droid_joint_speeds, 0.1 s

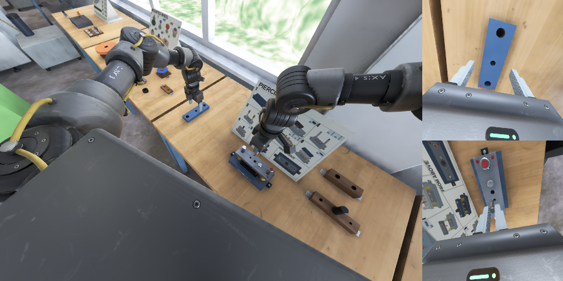R joints 102 -1 -109 105 -69 7 -57, 432 -4 183, -1 0 -100, -95 31 1, 12. L joints 88 33 -124 58 -58 16 -77, 617 416 62, 1 0 -100, -30 -95 0, 78. Torso joints 875. Base. Camera 110 34 676, 46 25 -85, 48 -88 0

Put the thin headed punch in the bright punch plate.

[-0.09, -0.02, -0.06, -0.05, 0.03, -0.09, -0.03, 1.00, 0.00, 0.01, 0.00, 0.02, 0.00, -0.01, 0.01, 0.29, 0.000, 0.000, 0.000, 0.00]
